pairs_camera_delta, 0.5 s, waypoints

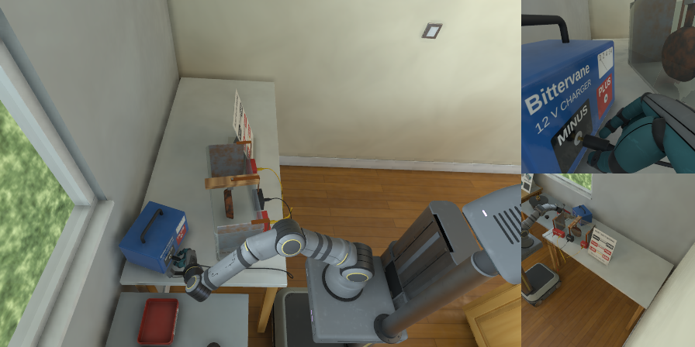R -300 310 1086, -74 25 63, 30 -71 63, 10, tips 12 24 105, 14 55 106, 6 37 57. Base. Camera 1906, 7 -65 -76

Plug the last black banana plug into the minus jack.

position x=+0 y=-1 z=-2 grip=-9 thumb thumb_x=+1 thumb_y=+6 thumb_z=+0 index index_x=-1 index_y=-6 index_z=+0 middle middle_x=+0 middle_y=+0 middle_z=+5 | base forward=+0 left=+0 turn_left=+0.0
